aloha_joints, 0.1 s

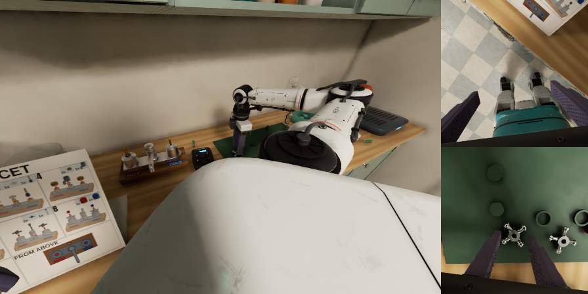R joints 89 120 -97 104 -91 82 129, 191 -622 50, 0 0 -100, -56 83 0, 49. L joints 125 19 -82 105 -52 99 -89, 304 29 324, 0 0 -100, 0 -100 0, 128. Torso joints 405. Base. Head -71 39. Camera 97 -81 504, 25 -73 -63, -95 -32 0
[2.190, 0.334, -1.433, 1.824, -0.911, 1.723, -1.554, 1.00, 1.554, 2.098, -1.691, 1.813, -1.596, 1.436, 2.260, 0.38, 0.405, 0.000, 0.000, 0.000, -1.246, 0.688]

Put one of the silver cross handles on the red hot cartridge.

[2.204, 0.327, -1.421, 1.795, -0.896, 1.747, -1.563, 1.00, 1.551, 2.101, -1.657, 1.816, -1.588, 1.466, 2.260, 0.38, 0.393, 0.000, 0.000, 0.000, -1.246, 0.688]
